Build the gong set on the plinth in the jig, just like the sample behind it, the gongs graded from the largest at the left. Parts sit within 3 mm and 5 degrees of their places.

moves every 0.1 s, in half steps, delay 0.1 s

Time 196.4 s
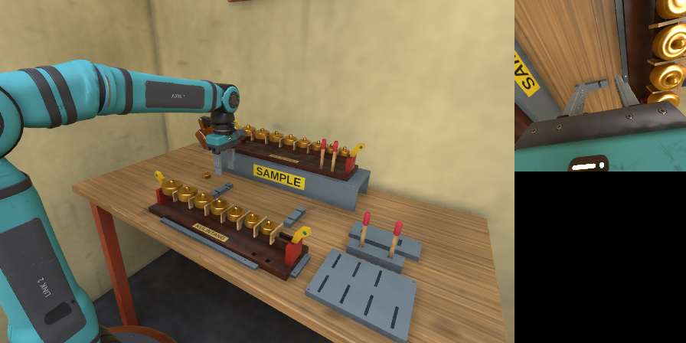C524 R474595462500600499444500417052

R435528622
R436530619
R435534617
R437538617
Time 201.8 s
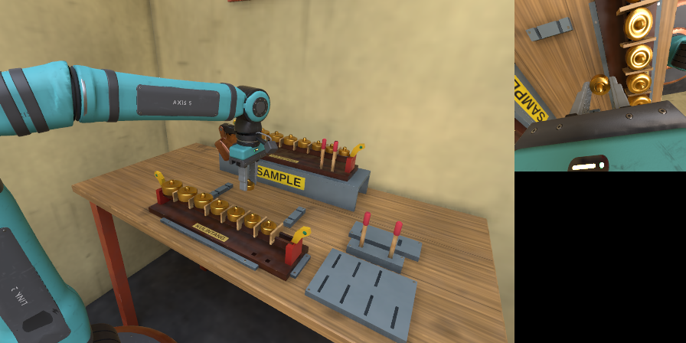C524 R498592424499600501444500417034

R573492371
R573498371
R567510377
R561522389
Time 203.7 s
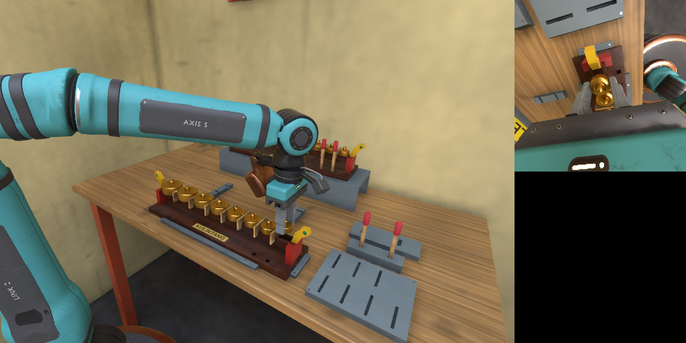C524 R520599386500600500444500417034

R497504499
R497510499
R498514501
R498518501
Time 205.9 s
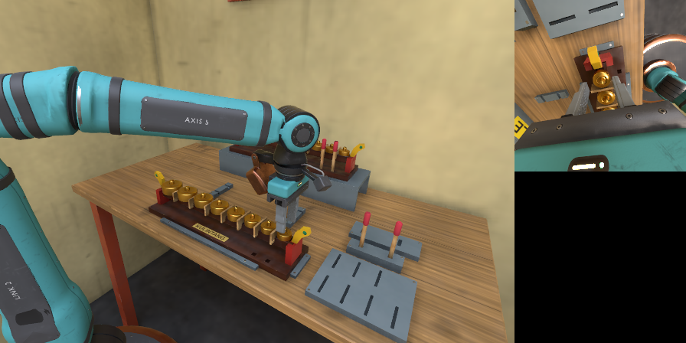C524 R522594387500600500444500417028

R606440513
R617458515
R625472516
R626484515
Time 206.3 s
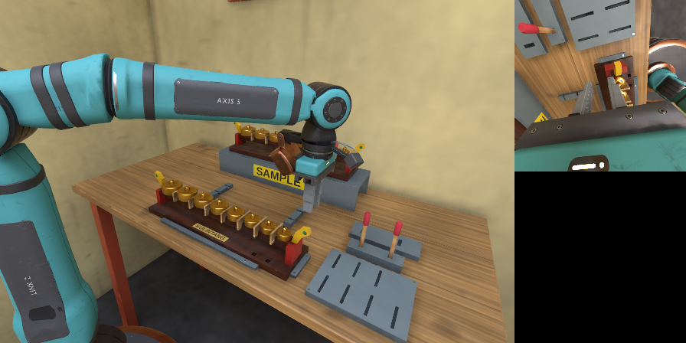C524 R540584389499600500444500417028

R629496516501500497500
R622504515
R609512514
R583520510
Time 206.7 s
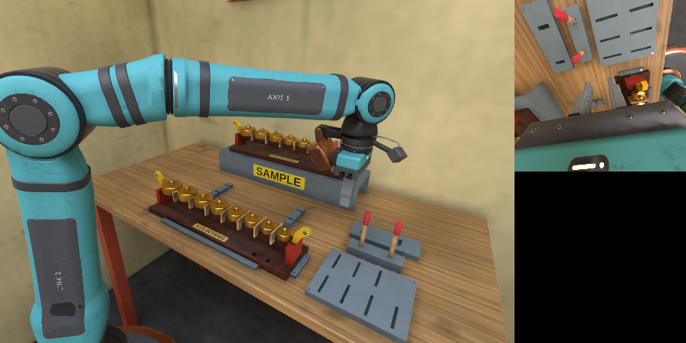C524 R561584392499600500443500418028

R555526507
R528524503
hold
hold
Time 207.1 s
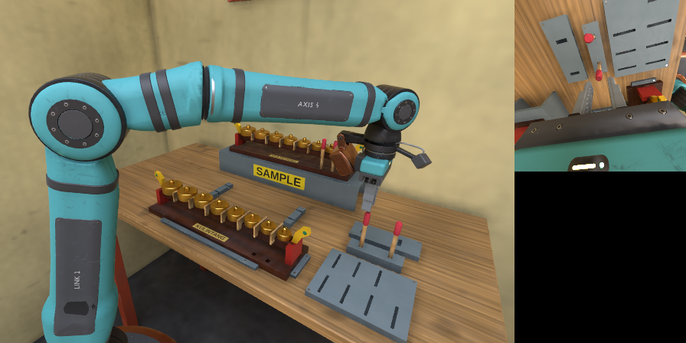C524 R570587393500600501444500417028

hold
R498498501
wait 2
R498506501
R497516499
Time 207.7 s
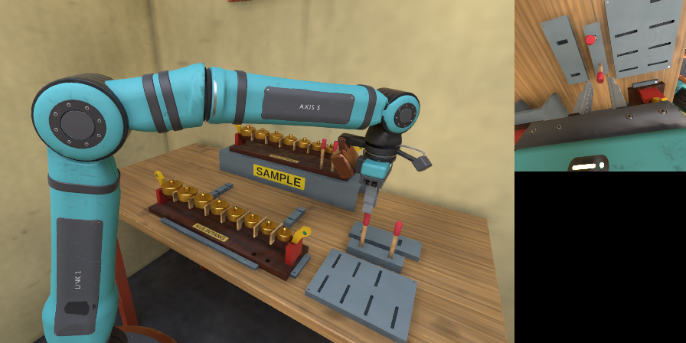C524 R570589393500600501444500417028

R497528499
R499536498
R498534501
R498530501
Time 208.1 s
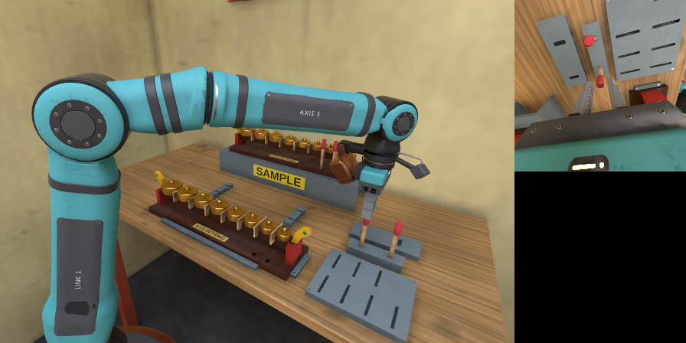C524 R570593393500600501444500417028

R498518501
hold
hold
hold
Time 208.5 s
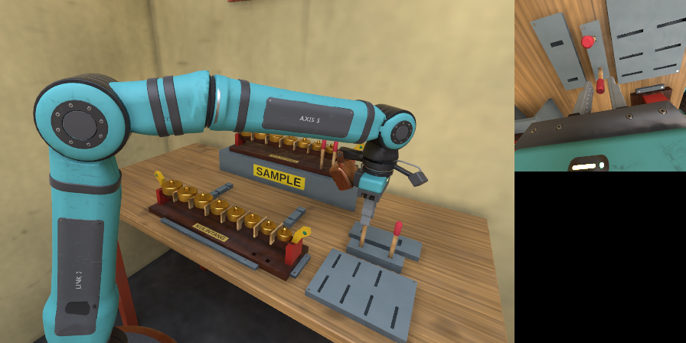C524 R571597393500600501444500417028

R498498501500500500472
hold
hold
hold
R496488500
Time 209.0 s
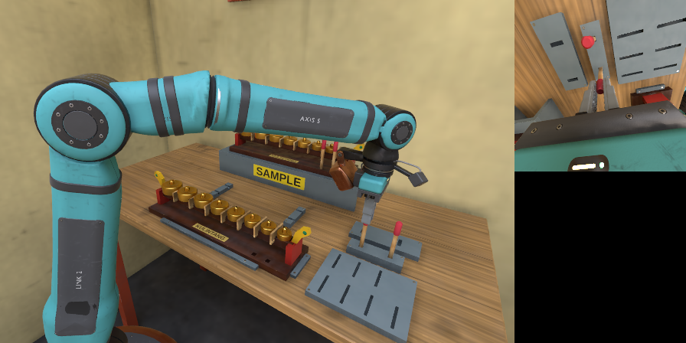C524 R571597393500600501444500417012

R496474500
R490454502
R478436505
R455422513
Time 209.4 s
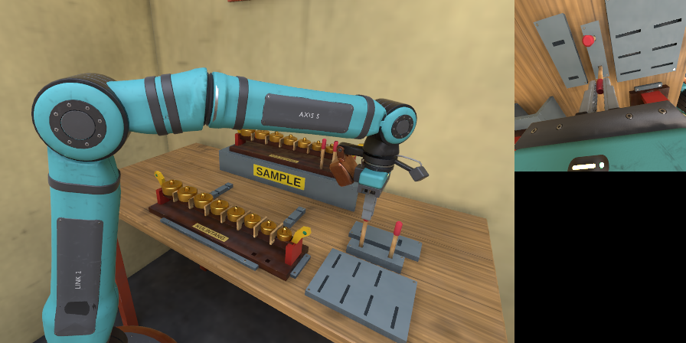C524 R570593393500600501444500417012

R427416518
R407416521
R391420519
R384426513
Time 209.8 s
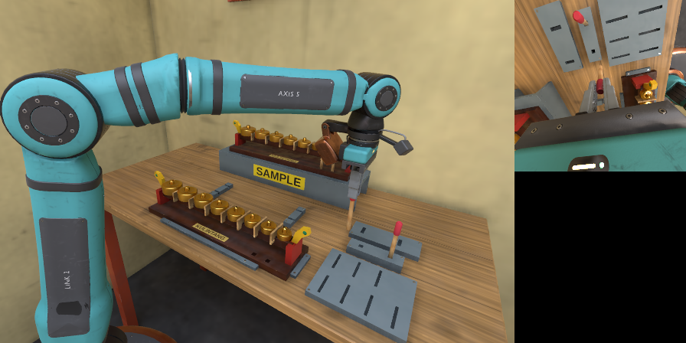C524 R556578396500600500444501417012

R379434507
R376440499
R372448492
R368460483
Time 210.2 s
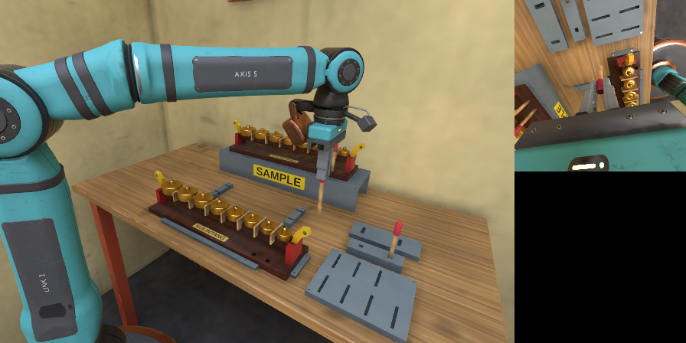C524 R536568396500600500444501417012

R369474474
R371496464
R376522460
R390552458
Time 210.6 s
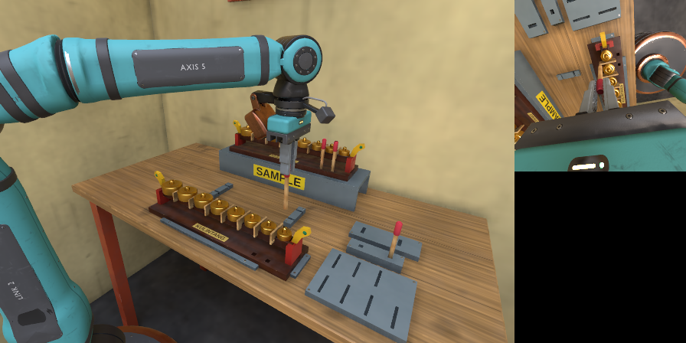C524 R515566391500600501444501417012

R412580462
R437598471
R461602480
R477590488
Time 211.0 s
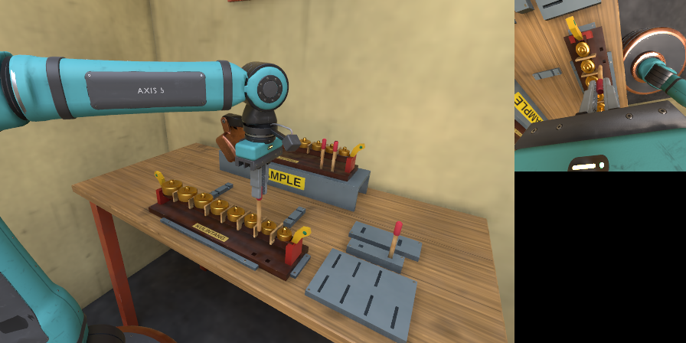C524 R503579386500600501444501417012

R488572492
R494548496
R497526499
hold
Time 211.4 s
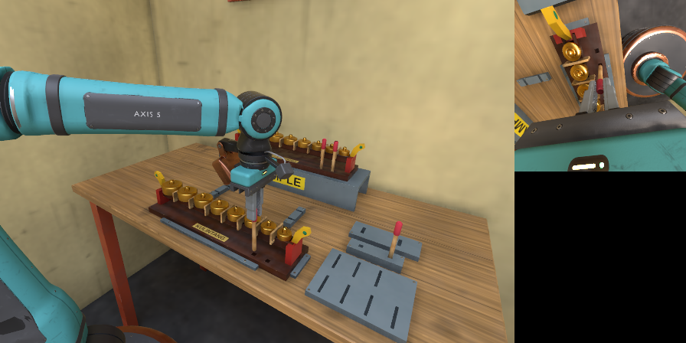C524 R502591385500600500444500417012

hold
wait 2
R497502499
R497506499
R497512499
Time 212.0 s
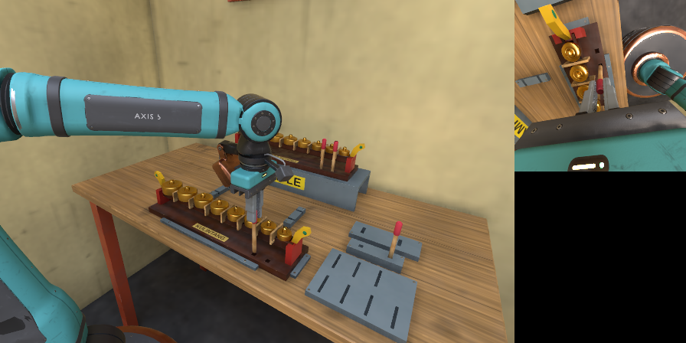C524 R502592385500600500444500417012

R497514499
R499516498
R499516498
R499518498
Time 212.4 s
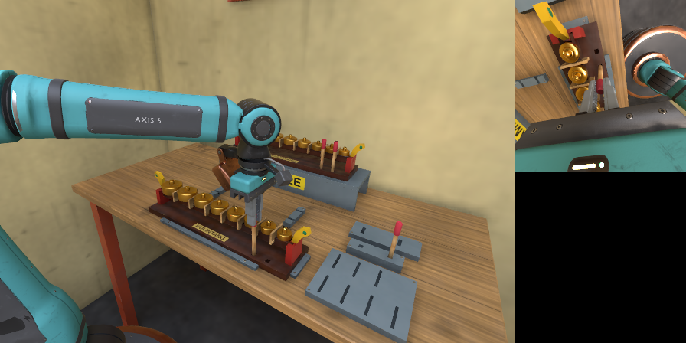C524 R502594385500600500444500417012

R497518499
hold
hold
hold
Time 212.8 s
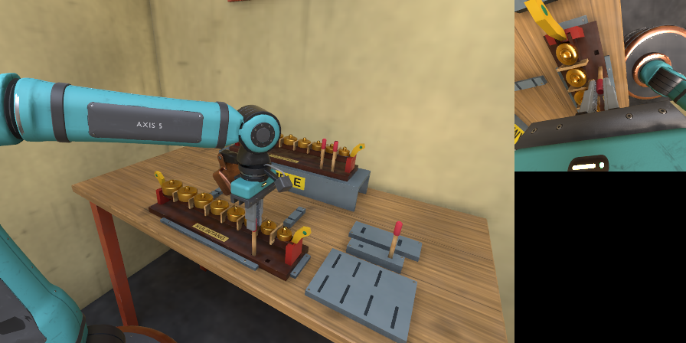C524 R501597385500600500444500417012

R498502501500500500510
hold
hold
hold
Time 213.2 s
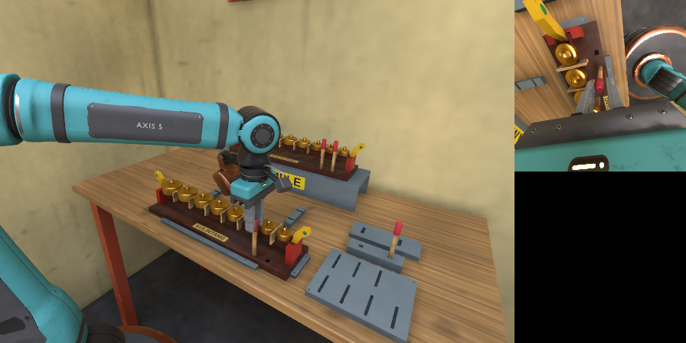C524 R501597385500600500444500417022

R499488498
R499474498
R510458498
R528444499
